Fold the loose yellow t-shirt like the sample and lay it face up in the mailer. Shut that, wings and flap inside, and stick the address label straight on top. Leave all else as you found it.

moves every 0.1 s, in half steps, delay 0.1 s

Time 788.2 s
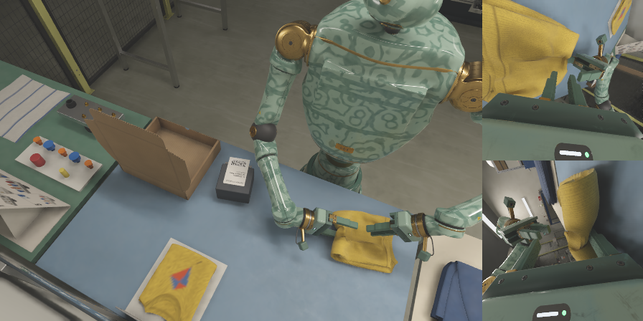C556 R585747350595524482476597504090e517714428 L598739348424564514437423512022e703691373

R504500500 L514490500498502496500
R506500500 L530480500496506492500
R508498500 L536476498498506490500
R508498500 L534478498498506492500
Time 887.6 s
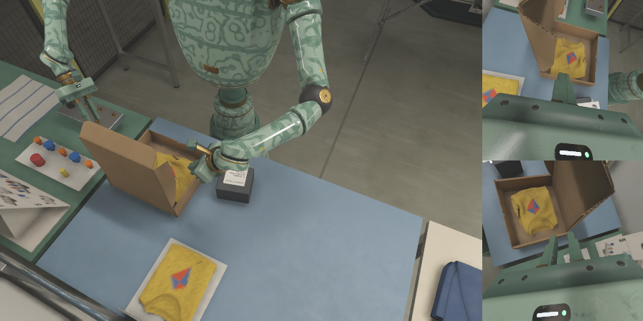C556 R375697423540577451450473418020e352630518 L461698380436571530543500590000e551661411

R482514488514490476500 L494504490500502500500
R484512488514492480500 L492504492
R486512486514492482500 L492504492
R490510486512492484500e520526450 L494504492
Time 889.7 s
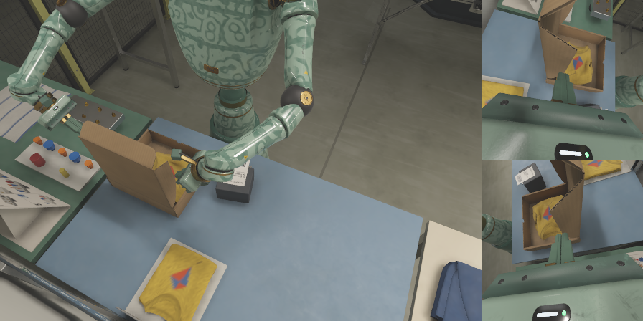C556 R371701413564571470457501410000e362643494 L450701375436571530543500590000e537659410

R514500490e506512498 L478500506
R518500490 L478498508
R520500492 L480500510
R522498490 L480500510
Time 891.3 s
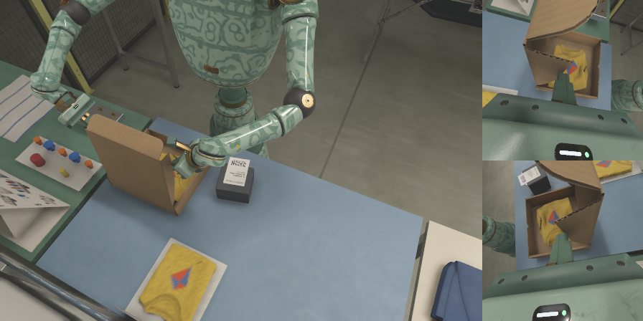C556 R384705420564571469457500410000e359648506 L447705390436571530543500590000e542666414

R518520536 L516520534
R516520534 L516520532
R514522532 L516524532
R514524530 L514524530
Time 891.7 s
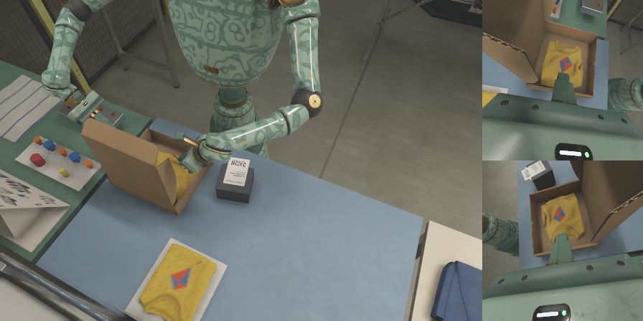C556 R388710427564571469457500410000e358649512 L450710397436571530543500590000e548669417

R514526530 L514526528
R512526526 L514524526
R512522522 L512522522
R508516516 L508516516
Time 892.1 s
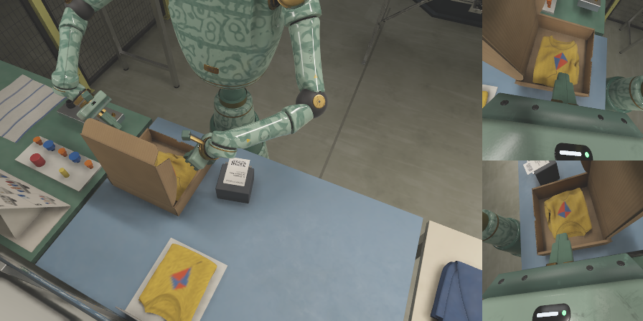C556 R390716432564571469457500410000e358651517 L453715402436571530543500590000e552672420

R504512510 L504512512
R502506506 L502506506
hold
L502500500
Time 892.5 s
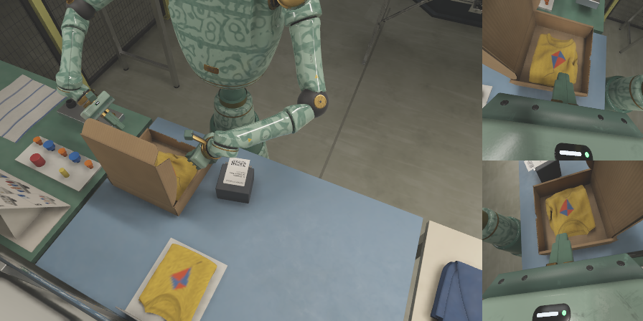C556 R391717434564571470457500410000e358652518 L454717404436571530543500590000e552673421

hold
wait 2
R494496502500500498540 L504498496500500502540
R486494502500500498540 L510496492502500502540
R476492502498500498532 L514492486502500502532
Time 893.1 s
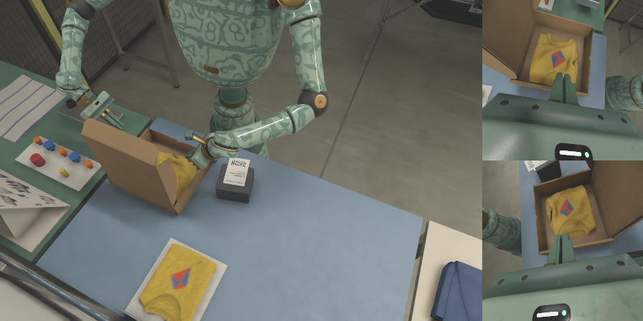C556 R390717434564570470457500410033e358652518 L454717403436570531543500590033e553673421

R470490502498502496500e496490500 L518490478502500502500
R466488500 L518488474502500504500
R464484496498500496500 L514484472502500506500
R470484490 L508484470
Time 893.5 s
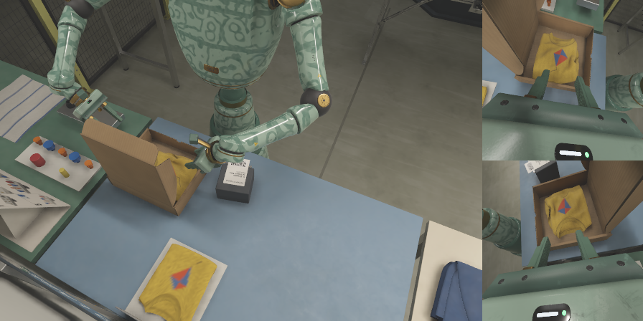C556 R384715434565569468456500410050e358650518 L457715399435569532543500590050e554671421

R478482482498500496500 L500482470502500502500
R482480474 L492482472
R482480470 L488480468
R482478464 L484478464
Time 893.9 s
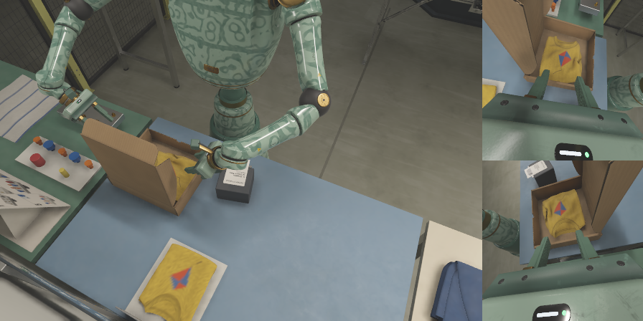C556 R379711431567567468456500410050e358650514 L458712393433567532543499590050e552669418

R480476460 L484476460
R480476460 L482476460
R480478460 L482478458
R480480460 L480480462
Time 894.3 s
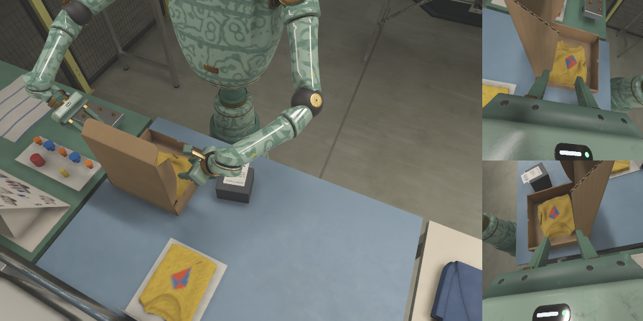C556 R374706421567567468457500410050e361649503 L454706383433567533543499590050e543664413

R482482462 L482482464
R486484466e520504456 L484484466
R488488468e524506458 L484486470
R492492470e524500456 L482490474
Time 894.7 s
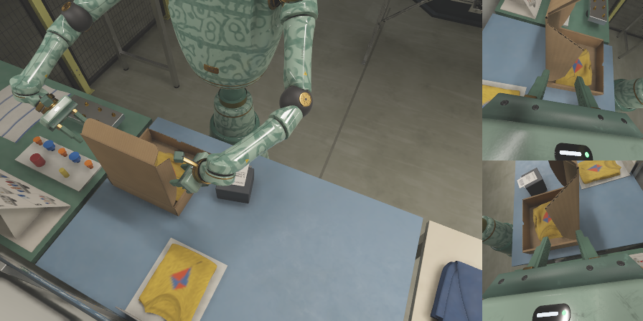C556 R370703414567566468457500410050e364649495 L450703376433567533543499590050e537661410

R496490470e524496456 L480492478
R502494476e520498466 L482494486
R506496482e514500478 L484494494
R508498490e508500490 L486496502
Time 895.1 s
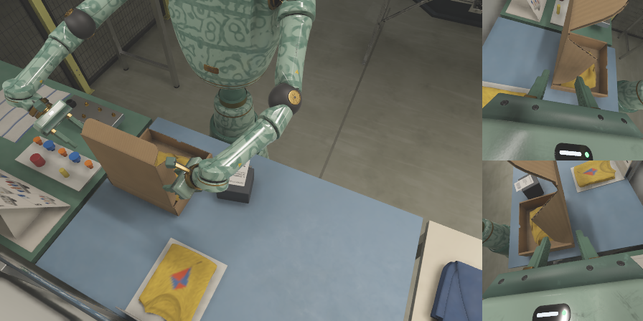C556 R369701408567566468456501410050e369648485 L446701371433567533543499590050e528657409

R514498492 L486498506
R516500494 L486500508
R516500494 L484500508
R516498492 L482500508
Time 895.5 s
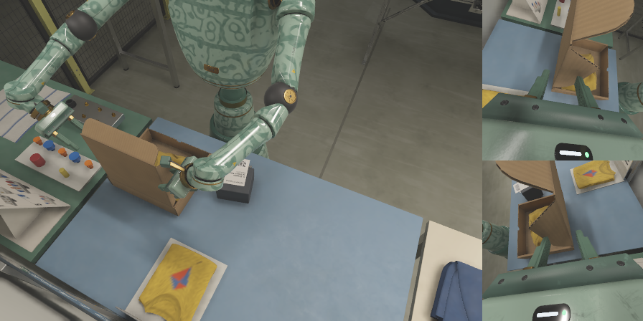C556 R372701406567567468456501410050e370649485 L443701372433567532543499590050e527657409

R518498492 L482498510
R520498492 L482498510500500502500
R518500494 L484500510
R514500496 L486500508
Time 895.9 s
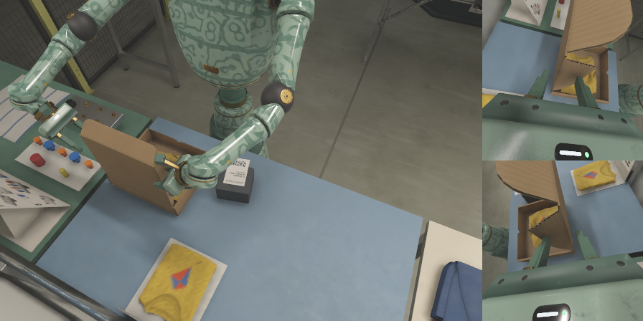C556 R376701404567567468456500410050e370650485 L439701374433567532543500590050e524657410

R510498496 L490500506
hold
hold
R502500500 L500498500
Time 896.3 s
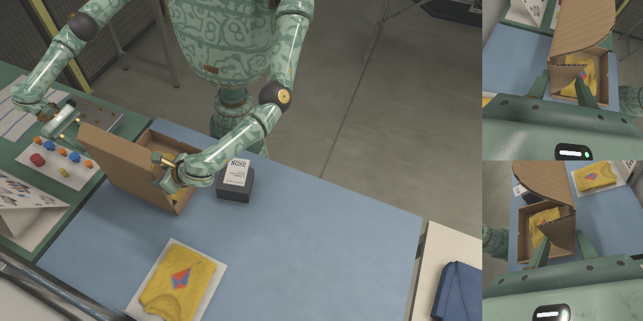C556 R377701403567567468456500410050e370650485 L437701375433567532543500590050e523657410

hold
hold
R502500500500500500492 L500500502500500500490
hold
R500498500500500500497
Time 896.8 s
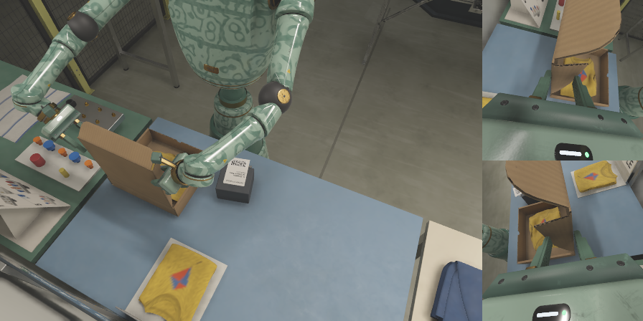C556 R378701403567567468456500410042e370650485 L437701375433567532543500590041e523657410

R500498500
R502498502
R504500506500496500500 L502498506500502500500
R506500510498494500500 L506496510500506502500
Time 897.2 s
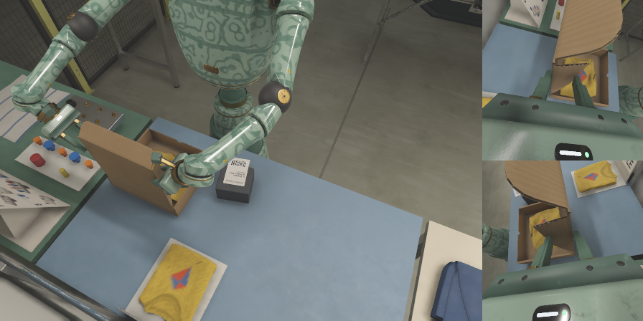C556 R378701404568567469458501409040e370650485 L437701375433567533544500590040e523657410

R510500516490492500500 L508498516494508508500
R512502522484488500500 L508500522490510512500
R516504526480486502500 L512504528486514514500
R518504528480484502500 L512504530484516514500
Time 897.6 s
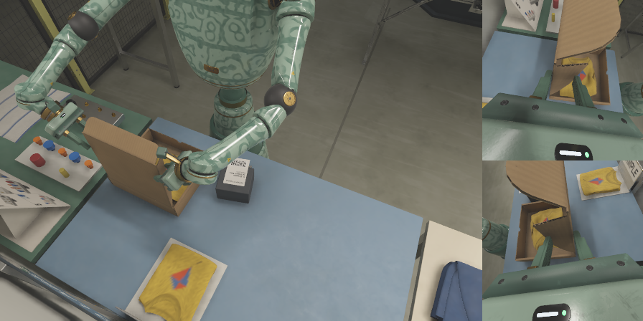C556 R380701407569565468464493407040e369652489 L439701378431564534549507587041e527660411

R518506528480484502500 L512508530484516514500
R516508528480484504500 L512508532486516514500
R516510528480484504500 L512510532486516512500
R516512528480484504500 L512510530484518512500
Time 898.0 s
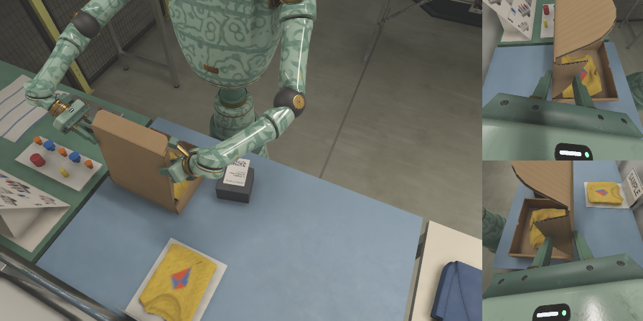C556 R383703413571562467477476406040e366657500 L442703386429561535558524577041e535667415

R518514528480482504500 L512514528484518512500
R516514526482482506500 L512514528484518510497
R516514526482484506500 L510514528484516510496
R516514526482484506500 L510516528484516508509
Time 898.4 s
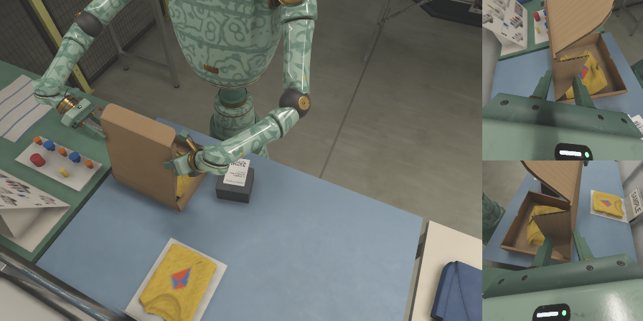C556 R386706418573560467489463408040e366659504 L444705391429560536565537567037e538670417

R516516526484482508500 L512518528484518508500
R514518524484482508500e498506518 L510520526484518506500
R514518522484484508500 L510520524482516506500
R514520522486484510500 L510520526482516506500
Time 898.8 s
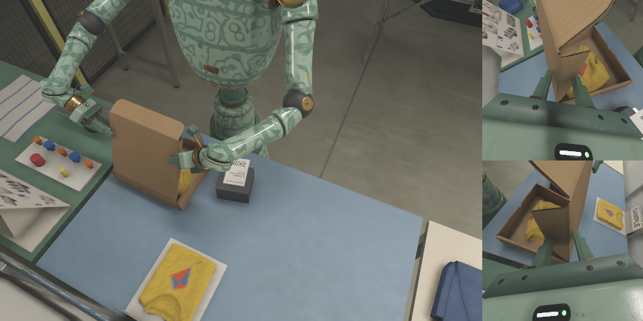C556 R389710424573560469503451413040e366662509 L446709396430561538570548553040e541673420

R514520522486484510500 L510520524482518504500
R514522522486484510500 L508522524484518504500
R514522520486484512500 L508524522484516504500
R512524520486484512500 L508524522482516502500
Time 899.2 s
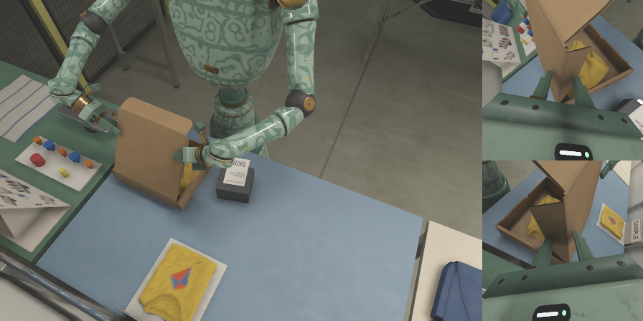C556 R392714428572563471518443419040e366664513 L448714401432563538574557537040e544676423

R510520516488486510500 L506522518484514500500
R510518512492490508500 L504518514488510502500
R508514510494492506500 L504514512490508502500
R506510506496496504500 L502510508
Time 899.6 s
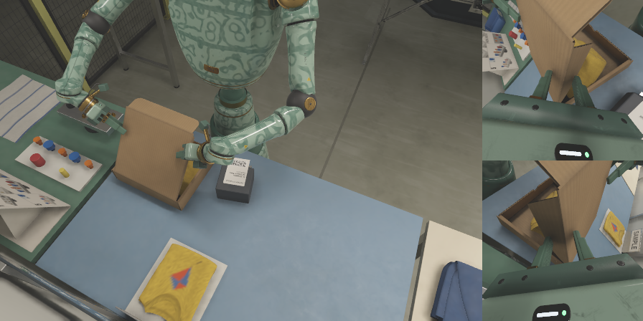C556 R394719431570566473529439426040e367665516 L450718405435566537575561524040e545678425

R502504502498498502497 L500506504498502500500
R502500502498500500509 L500502502
hold
R500500500500500500500
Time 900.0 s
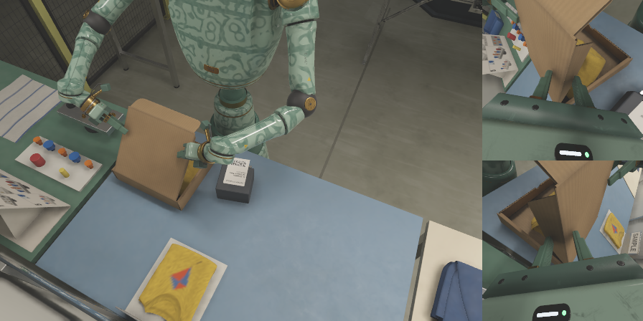C556 R394719432569567473531438428040e367666517 L450719405435567537576562521040e545678426

hold
hold
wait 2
R504502506510500496500 L502504506506500496500
R508506512516500492500 L506508510510500494500
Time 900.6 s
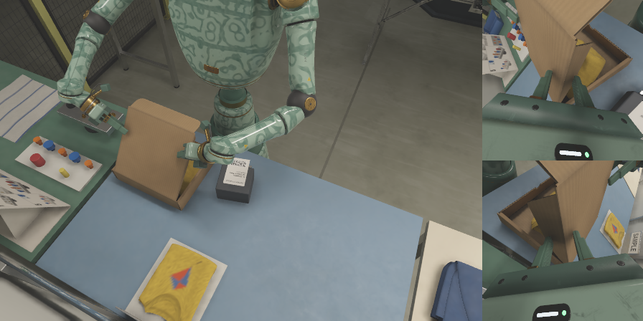C556 R394719432569567473531438428040e367666516 L450719405435567537576562521040e545678426

R510510514506498498500 L506512514504502498500
R510516516494496504500 L508516516492504502500
R510518518486496506500 L508518516486504506500
R510518518484496506500 L508518516486504506500
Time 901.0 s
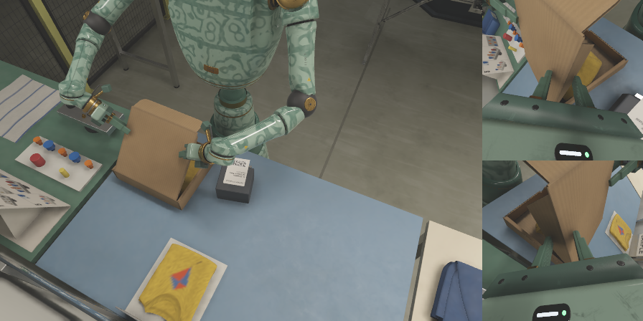C556 R396722435571567477532441426040e368667517 L451722408437567539577560521040e546679427

R510518516486496508500 L506520514486506506500
R508520514486496508500 L506520512486506506500
R508520514486496508500 L506520512486504506500
R508520514486496508500 L506522514486504504500
